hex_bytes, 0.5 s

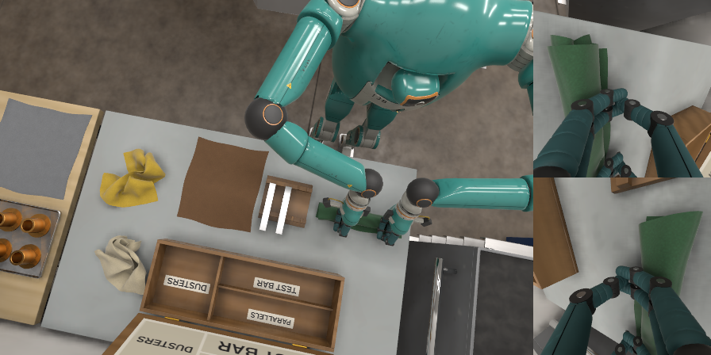R 228 925 -3, -9 88 -47, 18 48 86, 0, tips 0 0 142, 12 0 145, -12 0 145. L 361 924 -29, -10 87 -49, -18 -50 -85, 0, tips 0 -1 143, 12 -1 145, -12 -2 144. Base. Camera 1804, 0 99 17, 100 0 0

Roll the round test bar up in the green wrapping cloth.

8027FD83DA767FA809FFF8008008008008008008008008007FD7F884458580C803FFF800800800800800800800800800800800800
